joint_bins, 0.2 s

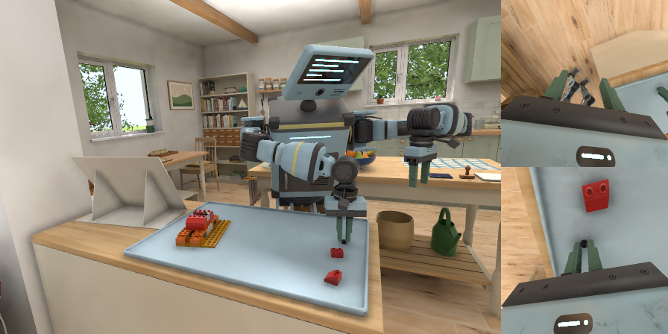R joints 118 0 -102 68 -85 79 -108, 546 40 27, 0 0 -100, -9 -100 0, 12. L joints 123 69 -85 124 -83 98 -89, 409 320 151, 1 1 -100, 57 -82 0, 60. Torso joints 395. Base. Camera 1280 -174 407, -98 -8 -21, -7 100 -5

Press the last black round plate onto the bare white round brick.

127 127 127 127 127 127 127 28 128 128 128 128 128 128 128 138 128 128 128 128
